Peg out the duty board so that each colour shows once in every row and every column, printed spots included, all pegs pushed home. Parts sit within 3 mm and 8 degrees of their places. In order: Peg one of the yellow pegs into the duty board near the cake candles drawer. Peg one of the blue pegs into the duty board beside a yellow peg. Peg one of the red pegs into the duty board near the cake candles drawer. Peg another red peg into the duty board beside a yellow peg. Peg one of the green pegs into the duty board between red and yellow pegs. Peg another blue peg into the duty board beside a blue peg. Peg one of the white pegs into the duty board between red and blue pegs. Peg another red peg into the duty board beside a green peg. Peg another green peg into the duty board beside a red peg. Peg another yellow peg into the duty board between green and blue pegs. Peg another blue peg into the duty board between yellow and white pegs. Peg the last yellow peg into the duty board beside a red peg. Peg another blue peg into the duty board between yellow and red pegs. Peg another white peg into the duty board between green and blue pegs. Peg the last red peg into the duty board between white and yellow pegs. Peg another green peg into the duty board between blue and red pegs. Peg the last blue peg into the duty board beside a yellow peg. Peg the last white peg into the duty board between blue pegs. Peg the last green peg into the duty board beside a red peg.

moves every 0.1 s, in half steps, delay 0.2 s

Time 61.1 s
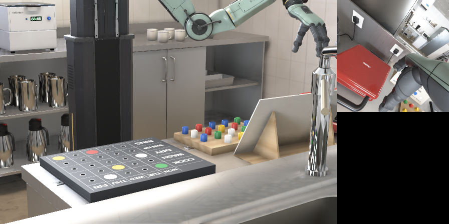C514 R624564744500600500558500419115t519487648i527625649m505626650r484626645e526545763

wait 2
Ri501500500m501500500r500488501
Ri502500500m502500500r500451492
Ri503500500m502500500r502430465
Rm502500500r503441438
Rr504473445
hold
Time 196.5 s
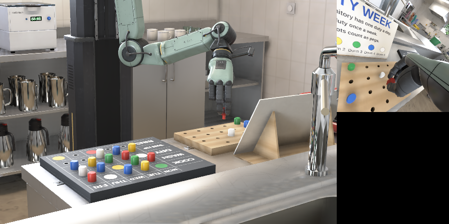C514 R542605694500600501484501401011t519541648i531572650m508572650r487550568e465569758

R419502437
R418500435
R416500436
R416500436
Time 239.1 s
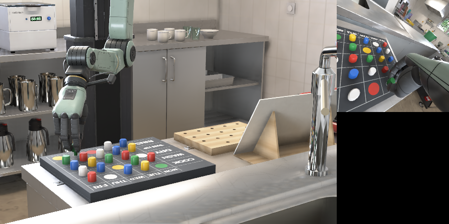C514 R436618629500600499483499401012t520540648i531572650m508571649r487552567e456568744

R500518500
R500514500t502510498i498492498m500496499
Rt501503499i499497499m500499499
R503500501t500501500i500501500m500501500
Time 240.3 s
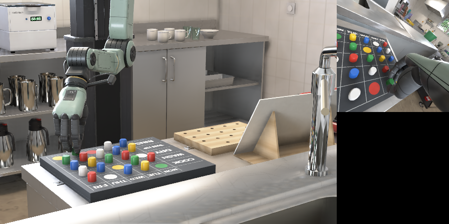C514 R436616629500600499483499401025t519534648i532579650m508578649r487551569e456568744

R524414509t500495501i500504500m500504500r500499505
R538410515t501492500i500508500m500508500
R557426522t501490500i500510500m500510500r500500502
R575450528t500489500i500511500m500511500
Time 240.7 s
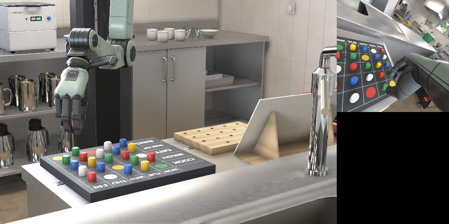C514 R440599631500600498483498401035t519529649i531584650m508583650r487548578e457568743

R590474535t500489500i500511500m500511500
R598492540t500491500i500509500m500509500
R600500539t500494500i500505500
R598502540
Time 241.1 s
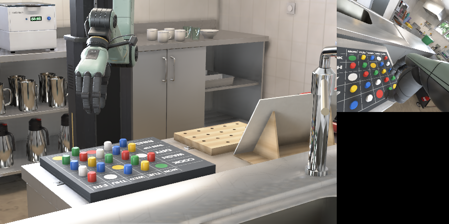C514 R457590638500600498483498401062t519516649i531597650m508597650r487549579e460569748

R598500540
R598500540
R600502539
R600502539
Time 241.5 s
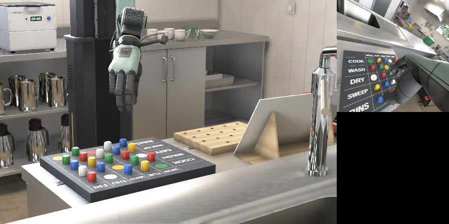C514 R479589646500600498483498401069t519512649i531600650m508601650r487549579e462569754

R598500540
R598500540
R598502540
R600502539
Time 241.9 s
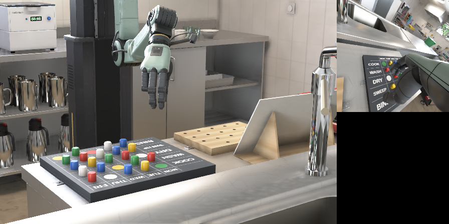C514 R501589655500600498483498402069t519512649i531600650m508601650r487549579e464569754

R599500537
R598500538
R590500535
R578500529
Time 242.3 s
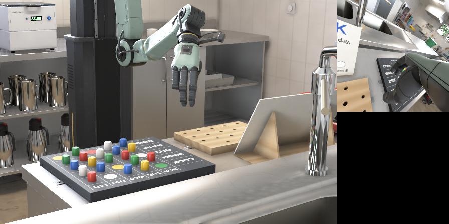C514 R523590664500600498483498401069t519512649i531600650m508601650r487549579e470568750

R557500522
R535500514
R517500508
hold
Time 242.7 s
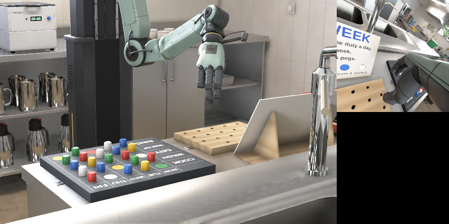C514 R539590670500600498483498401069t519512649i531600650m508601650r487549579e477567748

hold
hold
hold
hold
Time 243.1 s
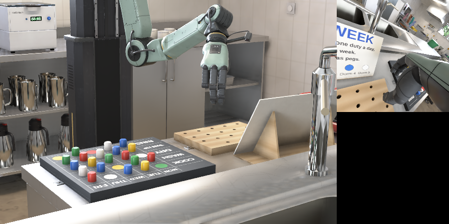C514 R540590670500600499483499401069t519512649i531600650m508601650r487549579e477567748

hold
hold
hold
hold
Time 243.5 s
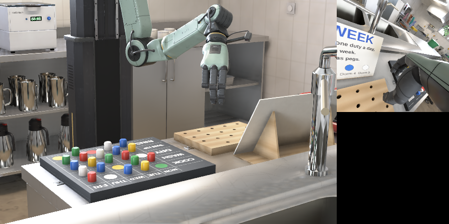C514 R540590670500600499483499401069t519512649i531600650m508601650r487549579e477567748

hold
hold
hold
hold
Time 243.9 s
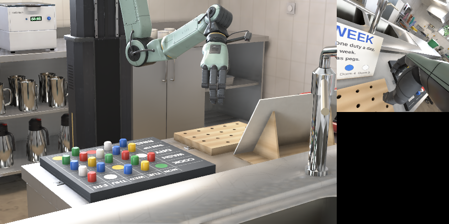C514 R540590670500600499483499401069t519512649i531600650m508601650r487549579e477567748

done
